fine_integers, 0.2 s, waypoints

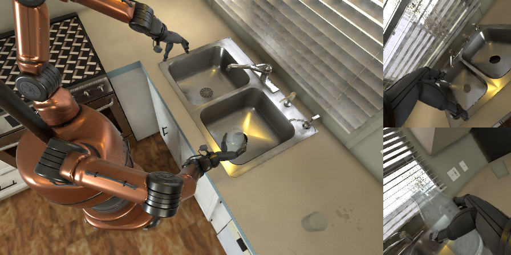R 604 -288 147, 80 60 0, 60 -80 -1, 61, tips 13 -1 104, 18 72 105, 3 73 105, -11 74 102. L 527 73 330, 0 0 -100, -100 0 0, 81, tips 13 10 103, 18 -89 104, 3 -89 105, -11 -90 102. Camera 240 -579 983, 24 44 -87, 88 -48 0
60435,-28802,14669,-18506,-6156,-18420,6055,1270,-56,10443,1783,7222,10519,319,7296,10489,-1072,7397,10237,52666,7263,32961,22204,-22220,-13,8060,1261,1029,10332,1775,-8899,10427,335,-8948,10526,-1057,-9013,10209

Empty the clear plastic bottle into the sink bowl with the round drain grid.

61726,-22419,14824,-17949,-6851,-17855,4565,1300,1924,10509,1769,5868,10424,327,6734,10417,-1057,7067,10238,52702,7244,33021,22205,-22216,3,8060,1261,1029,10332,1775,-8899,10427,335,-8948,10526,-1057,-9013,10209
